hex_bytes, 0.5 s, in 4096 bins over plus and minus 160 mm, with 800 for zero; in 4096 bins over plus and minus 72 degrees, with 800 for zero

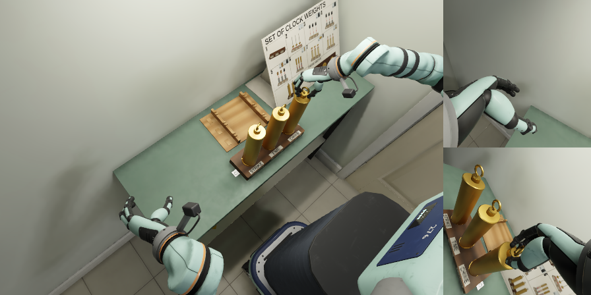R 268 622 507, 1 100 0, -90 1 44, 18, tips 12 24 104, 21 54 105, 3 54 105. L -141 544 147, -7 64 77, 100 0 9, 66, tips 13 0 105, 20 -79 106, 5 -79 105. Base. Camera 866, 2 89 46, 100 -2 0

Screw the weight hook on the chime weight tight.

7FE801803801804166C9E80C83A8017FB7D28008127DE7FF8007FD8048008008002DC800800800800800800800800800800800800
